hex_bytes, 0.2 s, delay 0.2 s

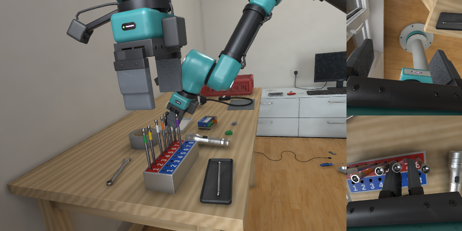R -27 231 723, -46 86 19, 38 0 93, 14. L -31 60 338, 0 100 0, 36 0 93, 94. Camera 369, -3 28 96, 99 12 0

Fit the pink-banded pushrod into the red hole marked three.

8027FC7F7800800800FFF800800800800800800000
